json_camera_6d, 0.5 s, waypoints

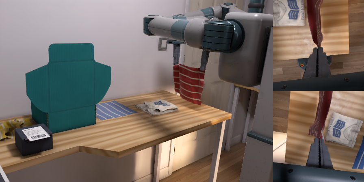R 252 -182 1675, -1 97 22, -75 14 -64, 2. L 385 -131 1528, -11 94 32, 75 -13 65, 2. Base. Camera 547, 6 -96 -27
{"right": {"position": [0.252, -0.182, 1.675], "rotation": [0.659, 0.177, -0.732, -0.752, 0.136, -0.644], "gripper": 0.002}, "left": {"position": [0.385, -0.131, 1.528], "rotation": [-0.651, -0.308, 0.694, 0.752, -0.134, 0.646], "gripper": 0.002}, "base": [0.000, 0.000, 0.000]}

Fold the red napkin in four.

{"right": {"position": [0.250, -0.181, 1.674], "rotation": [0.659, 0.177, -0.731, -0.752, 0.136, -0.645], "gripper": 0.005}, "left": {"position": [0.385, -0.131, 1.527], "rotation": [-0.651, -0.308, 0.694, 0.752, -0.134, 0.646], "gripper": 0.004}, "base": [0.000, 0.000, 0.000]}
